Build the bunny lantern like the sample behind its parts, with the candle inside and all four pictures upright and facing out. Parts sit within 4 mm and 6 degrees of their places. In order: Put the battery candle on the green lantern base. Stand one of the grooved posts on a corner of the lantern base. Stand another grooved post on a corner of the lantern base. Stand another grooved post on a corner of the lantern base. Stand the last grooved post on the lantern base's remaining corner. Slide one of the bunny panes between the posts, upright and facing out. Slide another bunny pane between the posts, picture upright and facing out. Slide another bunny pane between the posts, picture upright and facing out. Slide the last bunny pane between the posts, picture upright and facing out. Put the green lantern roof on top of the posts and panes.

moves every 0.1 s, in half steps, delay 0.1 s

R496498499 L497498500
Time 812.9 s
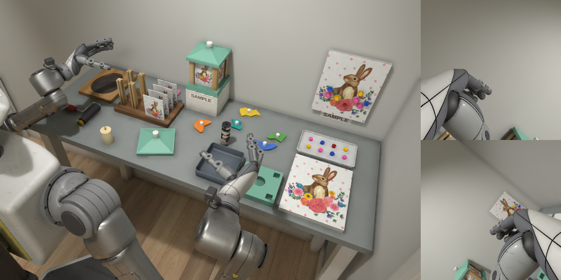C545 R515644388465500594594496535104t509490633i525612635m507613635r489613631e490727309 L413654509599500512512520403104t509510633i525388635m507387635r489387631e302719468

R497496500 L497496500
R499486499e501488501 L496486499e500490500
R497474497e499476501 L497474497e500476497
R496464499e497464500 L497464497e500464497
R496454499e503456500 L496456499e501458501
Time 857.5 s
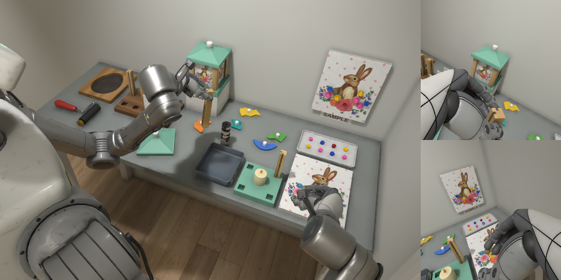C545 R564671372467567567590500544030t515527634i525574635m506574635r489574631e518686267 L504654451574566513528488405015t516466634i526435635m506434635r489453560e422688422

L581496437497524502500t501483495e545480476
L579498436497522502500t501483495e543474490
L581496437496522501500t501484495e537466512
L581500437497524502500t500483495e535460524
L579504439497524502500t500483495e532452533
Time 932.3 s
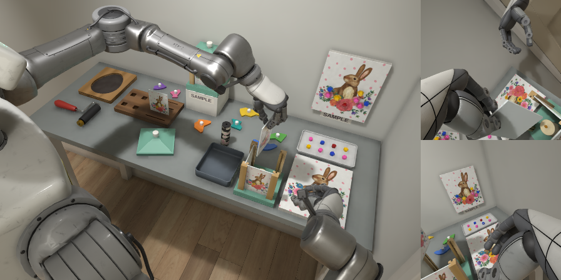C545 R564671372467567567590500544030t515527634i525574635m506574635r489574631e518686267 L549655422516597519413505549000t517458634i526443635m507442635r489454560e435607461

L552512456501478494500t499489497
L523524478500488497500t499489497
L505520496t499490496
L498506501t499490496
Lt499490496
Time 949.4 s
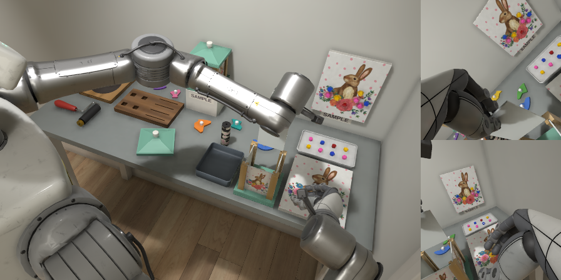C545 R564671372467567567590500544030t515527634i525574635m506574635r489574631e518686267 L552658430478596516463507407000t517458634i526444636m506442635r489453560e467608424

Lt499488496
L496500501500498500500t499488496
L496500501503496500500t499488496
L496502501504496502500t499488496
L496502501504496502500t499488496
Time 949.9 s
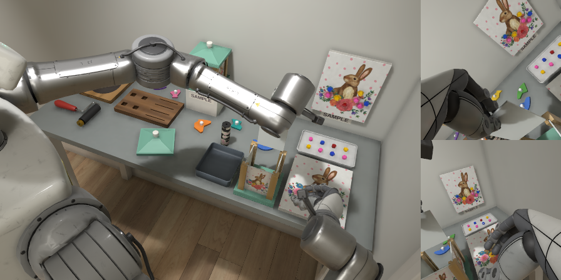C545 R564671372467567567590500544030t515527634i525574635m506574635r489574631e518686267 L552658430478596516464507407000t517458634i526444636m506442635r489453560e467608424

L496504501504498502500t499488496
L496506501t499488496
L496510501t499488496
L494512499t499488496
L494510499t499488496
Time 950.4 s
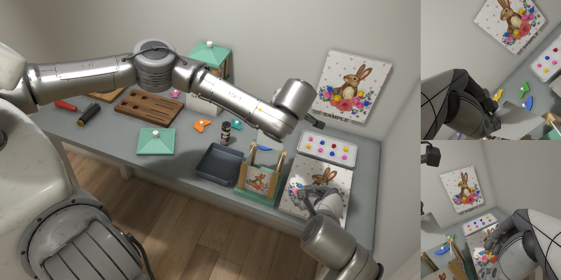C545 R564671372467567567590500544030t515527634i525574635m506574635r489574631e518686267 L552660430476595518465509407000t517458634i526444636m506442635r489453560e468610422

Lt499488496
L497498500t499488496m500503498
Lt499488496
Lt499488496
L494506499t499488496
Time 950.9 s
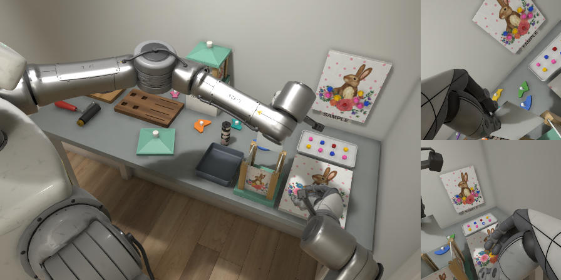C545 R564671372467567567590500544030t515527634i525574635m506574635r489574631e518686267 L552662430476595518465509407000t517458634i526444636m507442635r489453560e468611421

L494522499t499488496
L497540500t499488496
L497556500t499488496e508520484
L496562498t499488496e505506484
L494564499500498497500t499488496e507508482
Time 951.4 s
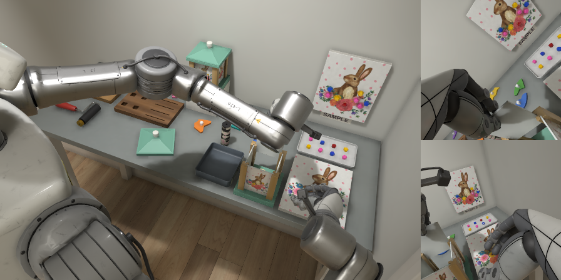C545 R564671372467567567590500544030t515527634i525574635m506574635r489574631e518686267 L552670430476595518465509407000t517458634i526444636m507442635r489453560e468615420

L494562499t499488496e507524480
L494560499t498488496
L496548501t498488496
L497536500t498488496
L497520500t498488496
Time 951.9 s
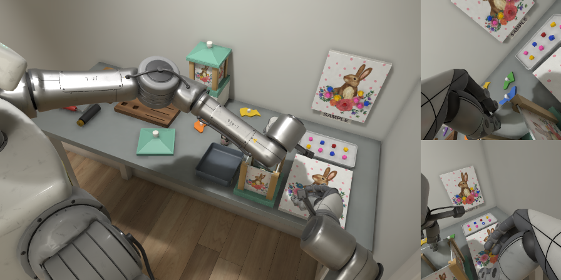C545 R564671372467567567590500544030t515527634i525574635m506574635r489574631e518686267 L552687430476595518466509406000t517458634i526444636m507442635r489453560e469620417

L494506499t498488496
Lt498488496
Lt498488496
Lt498488496
Lt499494498i499504499m500502499
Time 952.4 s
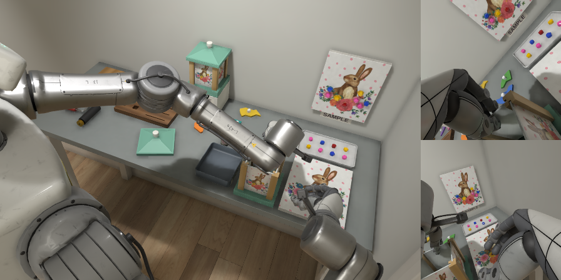C545 R564671372467567567590500544030t515527634i525574635m506574635r489574631e518686267 L552690430477596518466510406000t517458634i526444636m507442635r489453560e469622417

Lt500501500i500500501m500501500
Lm500499500
Li500499499
Lt500501500i500497500m500499500
Li500498500m500498500
Lt499504500i500495500m500495500
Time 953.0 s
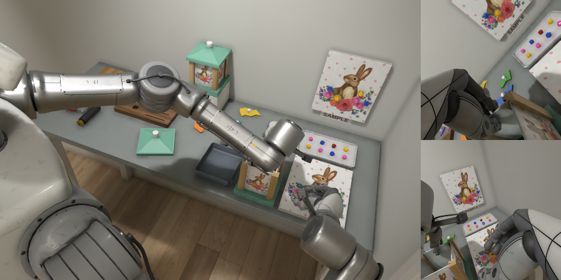C545 R564671372467567567590500544030t515527634i525574635m506574635r489574631e518686267 L552690430477596518466510406002t517460634i527442636m507440635r489453560e469622417

Lt499504500i499494499m500495500r500502505
hold
Lr500501506
L496488501r500501506
L496472501r500501505
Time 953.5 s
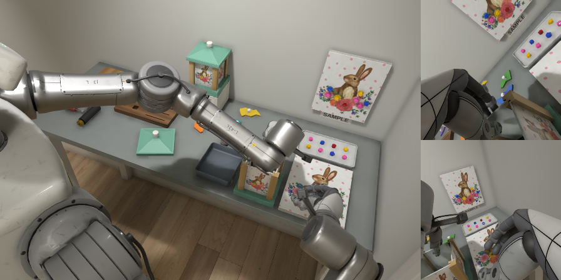C545 R564671372467567567590500544030t515527634i525574635m506574635r489574631e518686267 L552690430477596518466510406013t516464634i526435635m507435635r489455566e469622417

L480460507498502497500t499503500i500497500m500497500r500501503
L452452516496506491500t499507500i500493500m500493500e464460589
L424458529492508486500t499509500i500491500m500490500e437454622
L403472537490510483500t499509500i500491500m500491500
L397486539487512482500
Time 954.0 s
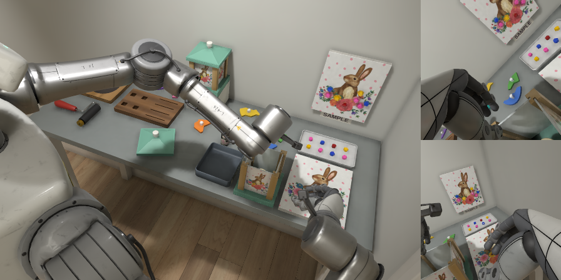C545 R565671372467567567590500544030t515527634i525574635m506574635r489574631e518686267 L544681433484597517463510408026t515470634i526428635m507428635r489456571e461614435

L394494539487512482500
L396498538487510482500r500500501
L395502536485510484500e382506586
L394504539485510484500e375502576
L393508540485510484500e365508566
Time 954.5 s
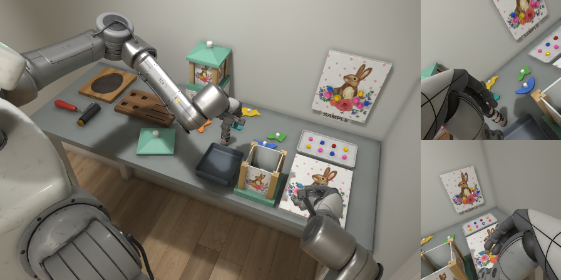C545 R564671372467567567590500544030t515527634i525574635m506574635r489574631e518686267 L518679443503600507455507411037t514476634i526423635m507423635r489456571e431613464

L396514541485512484500e356518555
L397516539484512482500e354518542
L396524538484510482500e346518531
L399526538485510484500e348516517
L400530540485510484500e345516503
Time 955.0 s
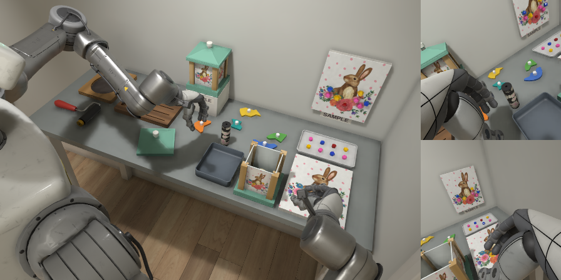C545 R564671372467567567590500544030t515527634i525574635m506574635r489574631e518686267 L492683453519598493447504415037t514476634i526423635m507423635r489456572e392616478

L402534539484510482500e353514490
L403536537484510482500e356504481
L404538539482510483500
L408540537484510485500
L414540535484510485500
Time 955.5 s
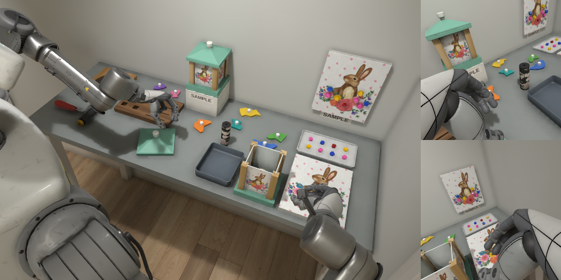C545 R564670372467567567590500544030t515527634i525574635m506574635r489574631e518686267 L467692462533592477439502421037t514476634i526423635m507423635r489456572e353618475

L436540525489506488500
L470540510494504495500
L494530499
hold
L500502497
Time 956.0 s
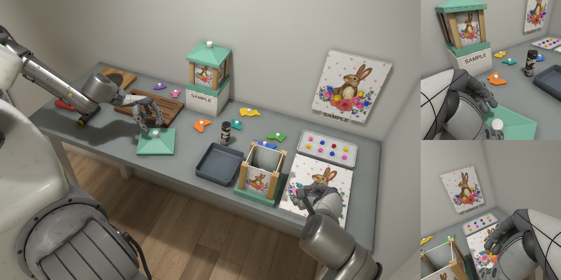C545 R564670372467567567590500544030t515527634i525574635m506574635r489574631e518686267 L454702467538587467435500424037t514476634i526423635m507423635r489456572e338622469

hold
hold
hold
L500498497
L503498498
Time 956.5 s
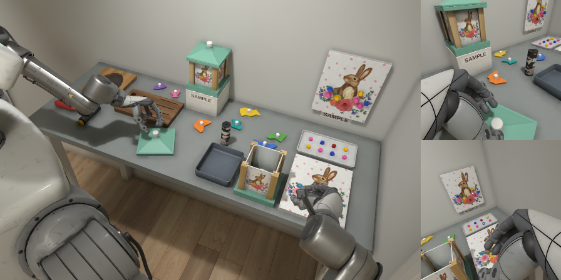C545 R564670372467567567590500544030t515527634i525574635m506574635r489574631e518686267 L454702467538587467435500424037t514476634i526423635m507423635r489456572e338622469

hold
hold
hold
L502512499
L503528498502500499500
